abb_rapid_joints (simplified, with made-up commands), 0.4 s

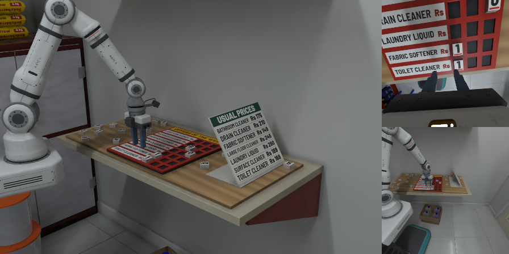R joints 18 21 125 -1 33 -31, 455 -131 949, 1 -1 -100, 23 -97 1, 41. Torso joints 527. Base. Camera -110 -1522 1501, 47 82 -31, 86 -50 -1
MoveAbsJ [18.2,20.6,125.4,-0.6,33.5,-31.2], v10, fine, tool0;
g_MoveTo 40.8;
Set_torso [526.5];
Set_base [0.0,0.0,0.0];

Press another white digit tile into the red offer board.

MoveAbsJ [4.6,14.1,134.2,-0.4,31.2,-11.4], v300, fine, tool0;
Set_base [-0.1,0.0,0.0];
